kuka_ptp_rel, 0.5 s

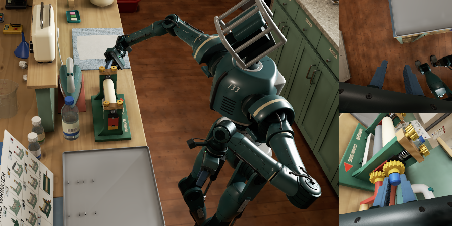R joints 55 84 -98 55 14 77 -8, 410 -551 988, 64 72 -27, 49 -11 86, 21. L joints 83 78 -62 136 -89 98 -158, 350 292 1127, 27 1 -96, -55 -82 -16, 34. Torso joints 468. Base. Camera 952 1141 2286, -36 -67 -65, -91 40 9

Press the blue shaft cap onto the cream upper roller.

R: PTP_REL {A1 0.24, A2 0.48, A3 0.22, A4 1.57, A5 -0.49, A6 -1.13, A7 -0.01}
R: GRIP(30.9)
L: PTP_REL {A1 -0.04, A2 0.12, A3 0.00, A4 -0.02, A5 0.00, A6 -0.09, A7 -0.12}
